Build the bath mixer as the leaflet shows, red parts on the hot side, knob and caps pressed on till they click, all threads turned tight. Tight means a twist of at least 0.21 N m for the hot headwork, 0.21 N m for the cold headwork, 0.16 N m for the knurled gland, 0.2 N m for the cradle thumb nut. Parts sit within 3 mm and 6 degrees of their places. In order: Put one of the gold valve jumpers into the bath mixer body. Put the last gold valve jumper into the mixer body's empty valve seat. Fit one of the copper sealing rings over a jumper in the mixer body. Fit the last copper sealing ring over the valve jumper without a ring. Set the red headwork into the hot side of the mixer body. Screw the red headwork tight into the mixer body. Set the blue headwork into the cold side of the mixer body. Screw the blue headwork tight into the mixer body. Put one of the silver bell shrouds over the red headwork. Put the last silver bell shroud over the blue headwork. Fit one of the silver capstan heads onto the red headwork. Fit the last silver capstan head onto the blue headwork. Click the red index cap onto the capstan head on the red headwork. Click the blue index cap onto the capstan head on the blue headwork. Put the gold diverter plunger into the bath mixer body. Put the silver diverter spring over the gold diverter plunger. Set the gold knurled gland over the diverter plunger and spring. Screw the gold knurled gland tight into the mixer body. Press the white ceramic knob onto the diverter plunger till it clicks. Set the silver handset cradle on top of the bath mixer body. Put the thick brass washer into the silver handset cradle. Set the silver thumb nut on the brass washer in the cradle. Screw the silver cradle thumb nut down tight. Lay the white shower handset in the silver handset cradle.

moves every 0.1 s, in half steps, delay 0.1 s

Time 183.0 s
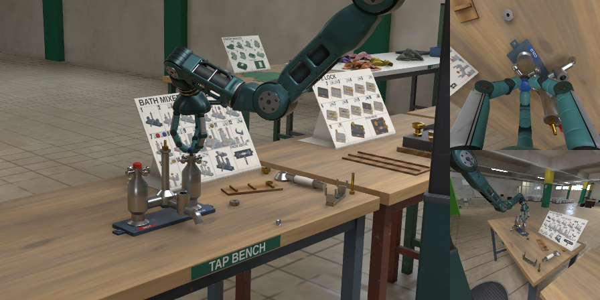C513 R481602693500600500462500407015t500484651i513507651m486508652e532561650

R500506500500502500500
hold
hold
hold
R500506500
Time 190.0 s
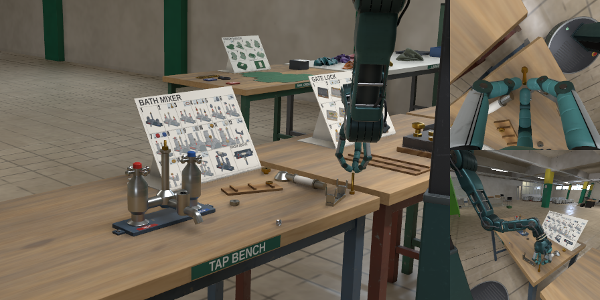C513 R599628739500600500462500408012t500484650i512507649m489506649e586577657

R500522500t500504499i494497498m505497498
R500514500t500495503i507504504m493504504
hold
R500500500t500496502
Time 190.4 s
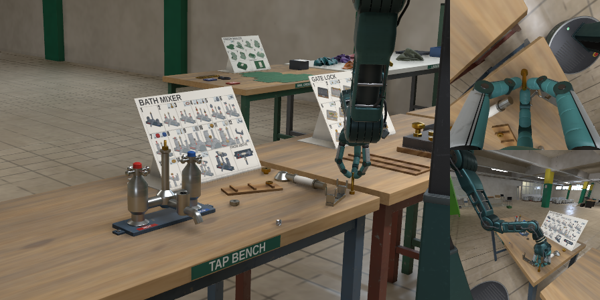C513 R599632739500600500462500408013t500484651i512507650m488507651e586577657

hold
Rt500503500i498499500m502499500
Rt500505500i496498500m504497500
Rt500506500
Rt500505500i496498500m504497500
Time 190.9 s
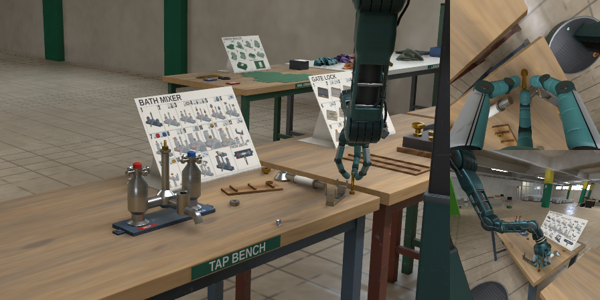C513 R599631739500600500462500408017t500483653i515509652m486508653e586577657

Rt500505500i496498500m505497500
Rt500505500i496498500
Rt500505500i496498500m505497500
Rt500501499i499500499m501499499
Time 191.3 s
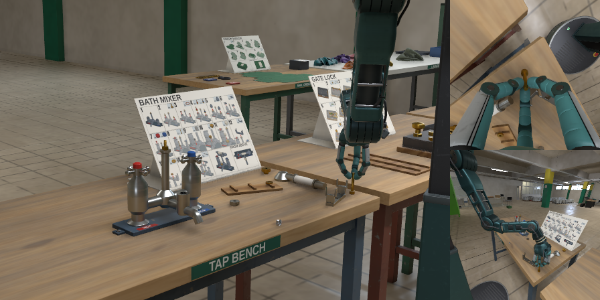C513 R599631739500600500462500408007t500489653i511506653m490505653e586577657

Rt500504497i495497497m505497496
Rt500507496i491495495m509495494
Rt500509495i489494493m512493493
Ri489494494m511494494
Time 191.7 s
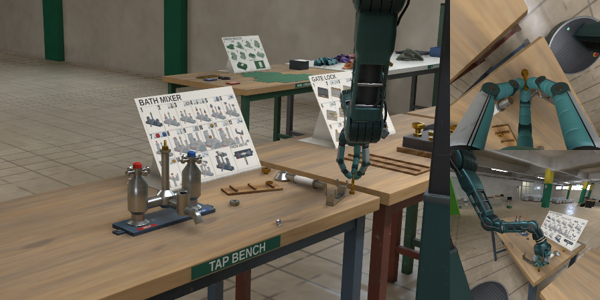C513 R599631739500600500462500408004t500491652i510506652m492505652e586577657

hold
Rt500508496
hold
R500496500
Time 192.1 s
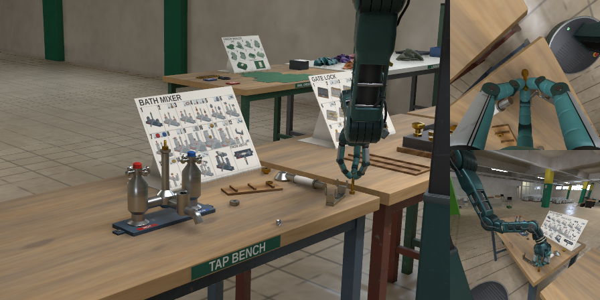C513 R599632739500600500462500408003t500491652i510506652m492505652e586577657

R496474501502500499500
R490446501
R470426492504500499500
R447420481503500497500
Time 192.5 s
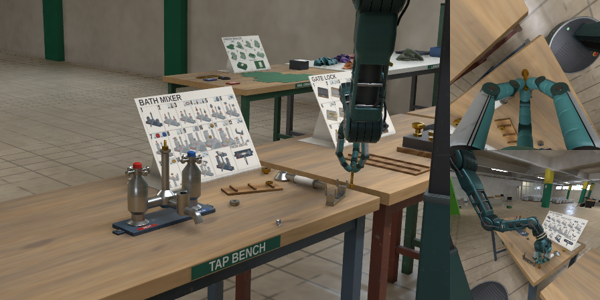C513 R598624739500600501462501408003t500491652i510506652m492505652e586577657

R424432465501498496500
R411450457
R404470449497496499500
R401482448
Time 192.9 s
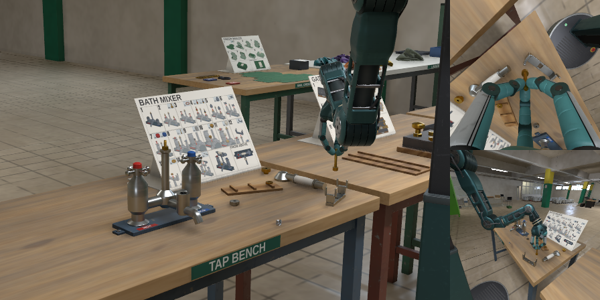C513 R582611732503600503463504407003t500491652i510506652m492505652e581579653

R400492446496496499500
R402494445496496501500
R404498443496496501500
R403500441496496501500
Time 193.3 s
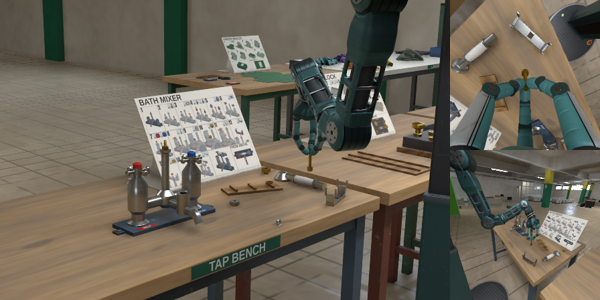C513 R561609720503600501466502406003t500491652i510506652m492505652e576580648

R403502441
R403502441496496501500
R403502441
R405500440499496503500
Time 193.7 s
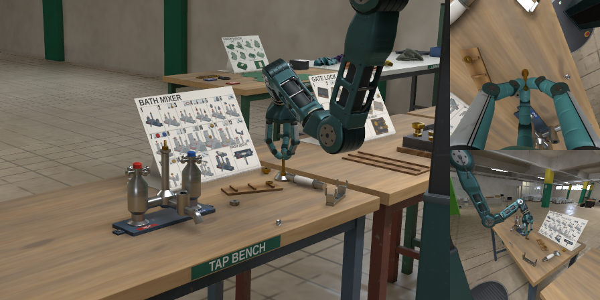C513 R541609707503600500468501405003t500491652i510506652m492505652e570580644

R405498442499496503500
R405496442499496503500
R404496443499496503500
R403496441499496503500
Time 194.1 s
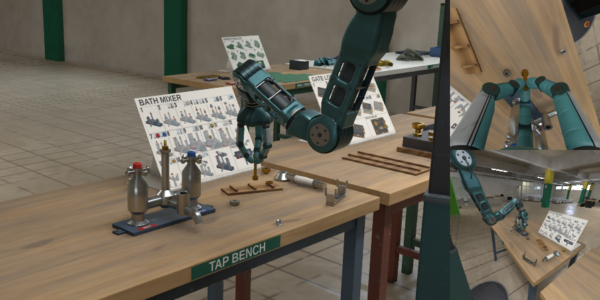C513 R521609695502600500471500404003t500491652i510506652m492505652e563579642

R403494441499496503500
R404494443499496503500
R405494440499496503500
R407494440499496503500
